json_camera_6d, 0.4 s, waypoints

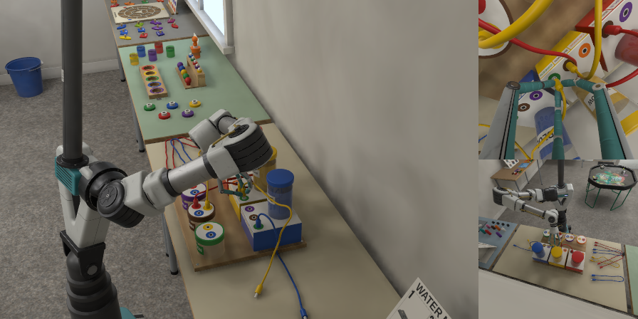R 15 108 1860, 42 62 66, 71 -68 18, 12, tips 0 -13 197, 11 7 198, -10 5 197. Base. Camera 1224, -3 -84 -54
{"arm": {"position": [0.015, 0.108, 1.860], "rotation": [-0.562, -0.395, 0.727, 0.712, -0.678, 0.182], "gripper": 0.012, "thumb": [0.000, -0.013, 0.197], "index": [0.011, 0.007, 0.198], "middle": [-0.010, 0.005, 0.197]}, "base": [0.000, 0.000, 0.000]}

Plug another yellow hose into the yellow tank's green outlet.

{"arm": {"position": [0.015, 0.119, 1.866], "rotation": [-0.562, -0.395, 0.727, 0.712, -0.678, 0.182], "gripper": 0.022, "thumb": [0.000, 0.009, 0.189], "index": [-0.019, -0.011, 0.183], "middle": [0.019, -0.011, 0.183]}, "base": [0.000, 0.000, 0.000]}
